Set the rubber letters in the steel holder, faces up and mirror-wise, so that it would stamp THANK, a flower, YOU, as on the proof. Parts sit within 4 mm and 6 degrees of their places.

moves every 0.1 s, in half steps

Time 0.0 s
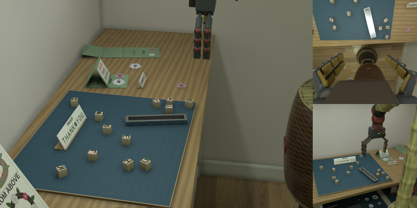C528 R534632574501600500516500599132e624510567

R504498502
R503500501
R501510502e493514500
R501524502e494530502
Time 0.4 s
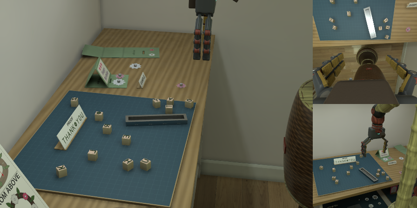C528 R534633574501600500516500599132e623511567

R504538502e496544501
R504546502e493548500
R504554502e489548502
R502550503e491546501
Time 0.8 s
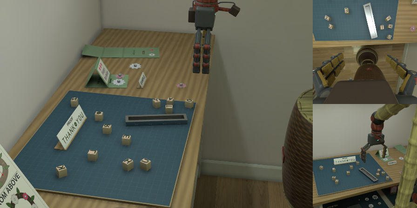C528 R534644574501600500516500599132e623520567

R501542502e494546502
R501540502e496546501
R503542501e496546501
R504542502e496546501
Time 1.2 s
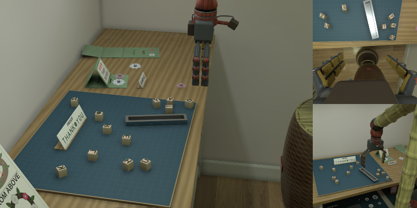C528 R534654574501600500516500599132e622529567

R504540502e496546501
R504540502e496546501
R503540501e496546501
R501542502e493546500
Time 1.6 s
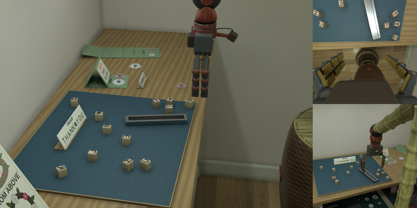C528 R534662574501600500516500599132e623538567

R501540502e494544502
R501534502e497542499
R503522501e502538499
hold
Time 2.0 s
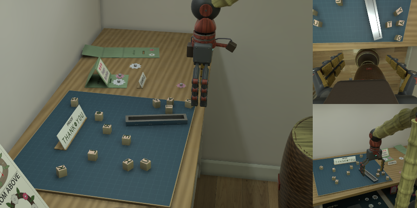C528 R534669574501600500516500599132e623547567

hold
hold
hold
hold
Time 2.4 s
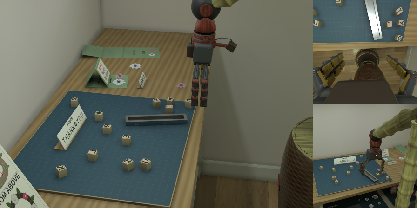C528 R534669574501600500516500599132e624547567

hold
B506500500
B516500500
B527500500
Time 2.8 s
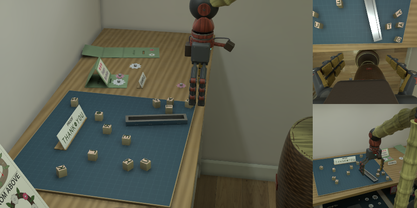C528 R531669574500600500516500599132e621547567

R495502503 B532500500
B532500500
B526500500
B516500500
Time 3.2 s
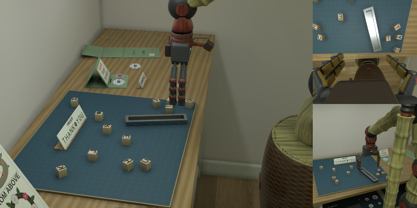C528 R518670577501600500516500599132e609547569

hold
hold
hold
hold
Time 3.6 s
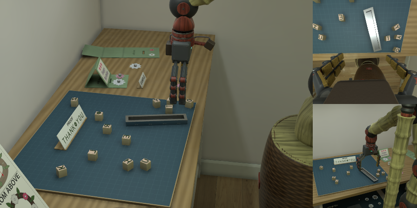C528 R518669577501600500516500599132e608547569

hold
R500500507500508500460
R501500516499518503460
R498504530499536503460
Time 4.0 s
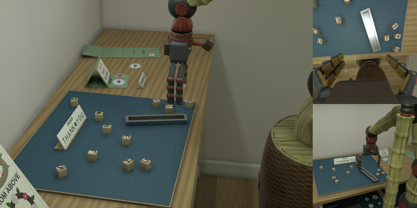C528 R517670579500600500525500597132e607547570

R494508542500552500500
R488516554500570500460
R486520562500582500460
R487524568500588500460
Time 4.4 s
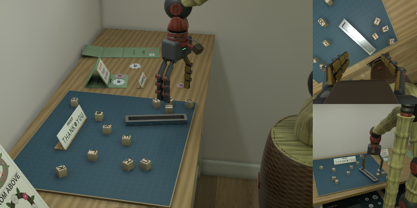C528 R515673589501600499570500572103e602549572

R486526569501588502460
R487532568501586502460
R488536565501584502460
R490538554500572500464
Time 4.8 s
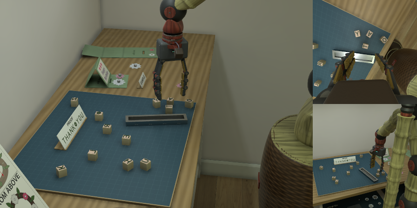C528 R511681603500600499598500519066e595552578

R493538543500556500500
R496532527501534502500
R500526512503516501500
R502512503503506501500
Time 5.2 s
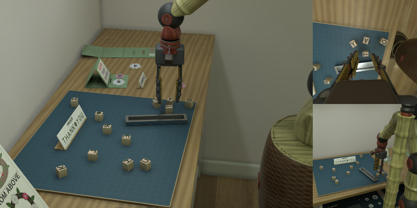C528 R510687608500600500600500497044e589554581

hold
hold
hold
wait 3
R504496499
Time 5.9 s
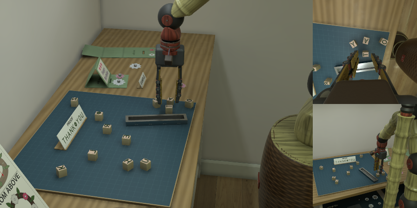C528 R510687608500600500600500496044e589555581

hold
hold
R501496502
hold
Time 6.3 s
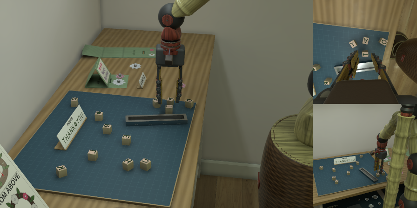C528 R510687608500600500600500496044e589554581

R502498499500500500492
R503506498
R505514497
R503522498
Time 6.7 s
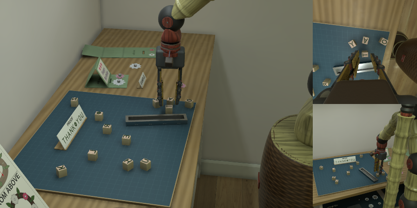C528 R511689607500600500600500496036e589555581

R502524499
R502520499
R503512498
hold
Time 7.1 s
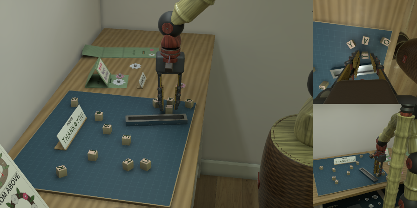C528 R511694607500600500600500496036e586556582

R503498501
hold
R501498502498500501483
hold
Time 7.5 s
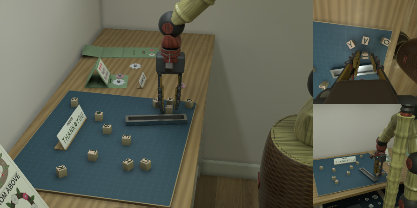C528 R511694607500600500600500496036e586556582

hold
hold
hold
hold
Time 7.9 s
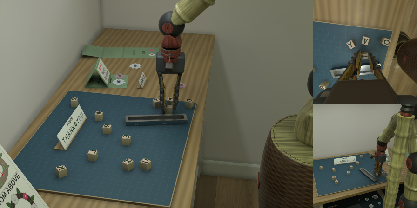C528 R511694607500600499600500496024e586556582

hold
hold
R502496499500500500493
R502496499500500500504
hold
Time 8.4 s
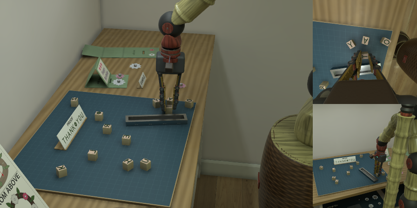C528 R511694607500600499600500496023e586556582

hold
hold
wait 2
R500486500500496500500
R499474498500490500500
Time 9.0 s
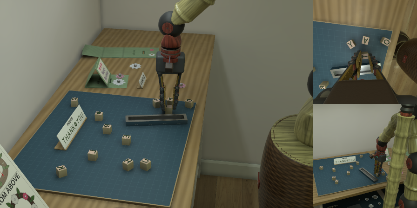C528 R511693607500600499600500497023e586556582

R486466490501470502500
R475470480502446499500
R460474471502422499500
R450480468500406500500
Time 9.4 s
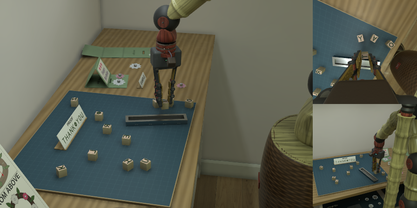C528 R506687604500600500595500532023e586556580

R448484465500398500500
R450488464500396500500
R450492464500398500500
R451494465498400501500
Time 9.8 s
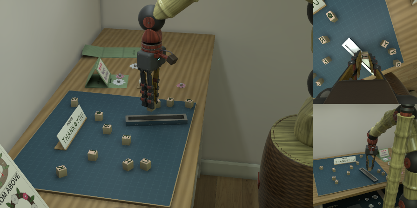C528 R495685596501600500550499587023e580558578

R457498471498410501500
R465502475498426501500
R477504484501448502500
R486506490501468502500
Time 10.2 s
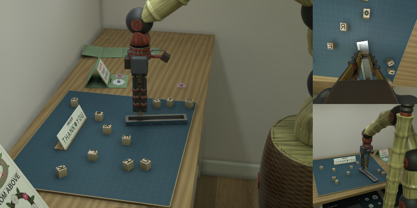C528 R487686591501600500499500600023e574560577

hold
R500498500498496501500
hold
hold
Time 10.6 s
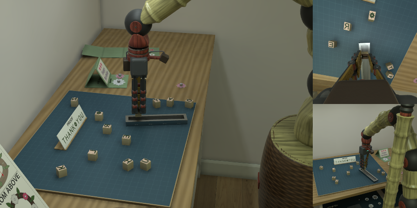C528 R486687590500600500492500600023e573561577

hold
R501498502
R498498501500498500500
R494500502
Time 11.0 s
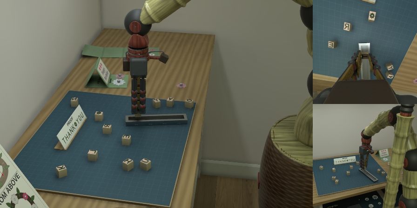C528 R485687590500600500492500600023e573561577

R491502501
R492504498
R492502498
R491500501
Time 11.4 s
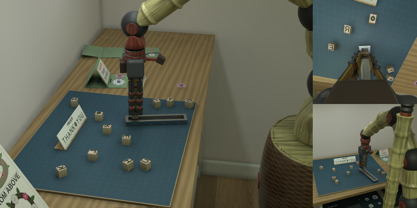C528 R483688590500600500492500600023e571562577

R491500501
R491502501
R493504500
R496504501
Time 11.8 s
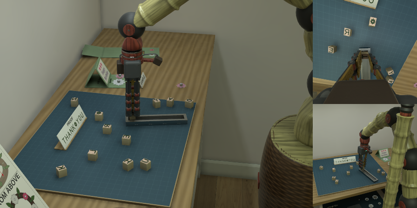C528 R481689590500600500492500600023e569564577

R498504501
R501506502
R502508503
R502510503
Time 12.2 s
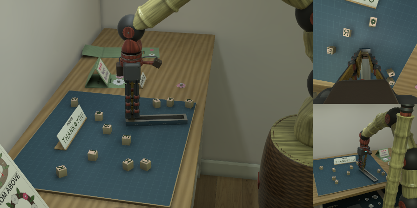C528 R480691590500600500492500600023e568564577

R501510502
R501510502
R501496502
hold
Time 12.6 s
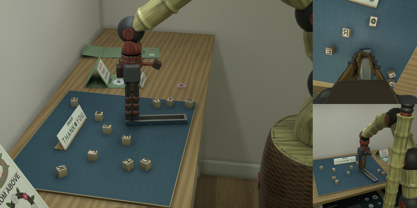C528 R480692590500600500492500600023e567565577

hold
hold
R504496502
hold
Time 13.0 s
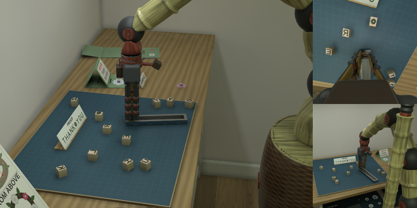C528 R480692590500600500492500600023e567565577

R504496502500500500510
R502498503500500500509
hold
hold
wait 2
